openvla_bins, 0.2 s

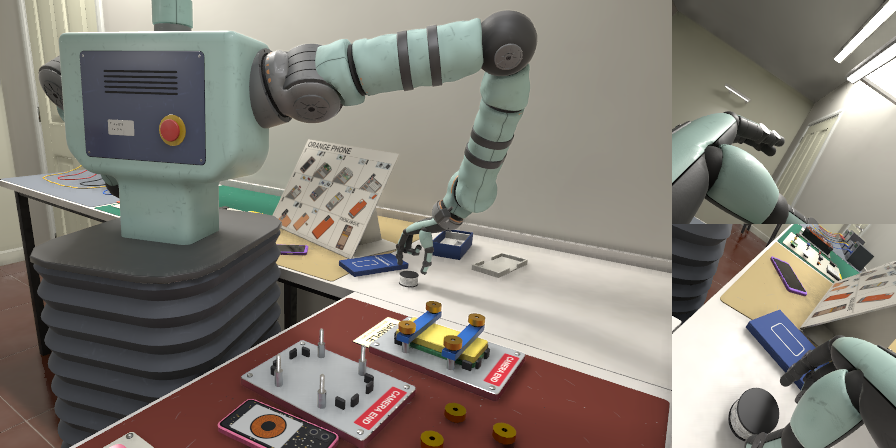R 159 85 1005, -16 97 16, -65 -23 73, 34, tips 13 7 104, 13 71 105, 5 37 62. L -449 -480 1333, 9 -37 93, 89 45 10, 81, tips 13 10 103, 18 -89 104, 3 -89 105. Base. Camera 386, 2 -96 -27

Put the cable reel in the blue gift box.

126 137 129 128 128 128 107 128 128 128 128 128 128 128 128 128 128 128 128 128 128 128 255 128 128 128 128 128 128 128 128 128 128 128 128
